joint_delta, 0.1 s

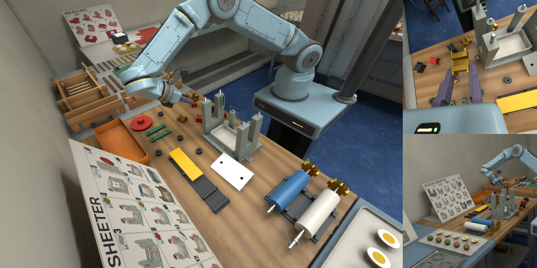R joints 24 54 19 72 -64 136 -45, 527 -132 168, -77 12 -63, 16 99 0, 27. Torso joints 541. Base. Camera 815 343 539, -41 -58 -70, -78 62 -6

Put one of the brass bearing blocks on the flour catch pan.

R489438518559481515479473 B500500500
